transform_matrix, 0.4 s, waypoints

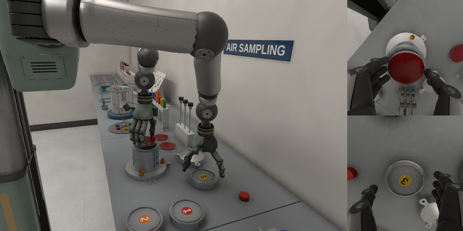R 532 -160 59, 1 0 -100, -69 72 -1, 124, tips 0 -72 145, 23 69 147, 0 70 146, -23 69 147. L 347 -2 151, -1 -1 -100, 73 69 -2, 82, tips 0 52 145, 23 -42 147, 0 -47 147, -23 -42 147. Base. Camera 152 -817 527, 34 88 -32, 93 -36 2
right matrix: -0.719 -0.695 0.011 0.532 -0.695 0.719 -0.004 -0.160 -0.005 -0.011 -1.000 0.059; gripper: 0.124; thumb: 0.000 -0.072 0.145; index: 0.023 0.069 0.147; middle: 0.000 0.070 0.146; ring: -0.023 0.069 0.147
left matrix: -0.687 0.727 -0.015 0.347 0.727 0.687 -0.010 -0.002 0.003 -0.018 -1.000 0.151; gripper: 0.082; thumb: 0.000 0.052 0.145; index: 0.023 -0.042 0.147; middle: 0.000 -0.047 0.147; ring: -0.023 -0.042 0.147
base: 0.000 0.000 0.000

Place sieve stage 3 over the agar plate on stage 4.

right matrix: -0.719 -0.695 0.011 0.531 -0.695 0.719 -0.004 -0.161 -0.006 -0.011 -1.000 0.027; gripper: 0.114; thumb: 0.000 -0.066 0.145; index: 0.023 0.064 0.147; middle: 0.000 0.064 0.147; ring: -0.023 0.064 0.147
left matrix: -0.687 0.727 -0.015 0.346 0.727 0.687 -0.009 -0.003 0.004 -0.017 -1.000 0.135; gripper: 0.067; thumb: 0.000 0.049 0.145; index: 0.023 -0.041 0.147; middle: 0.000 -0.045 0.147; ring: -0.023 -0.041 0.147
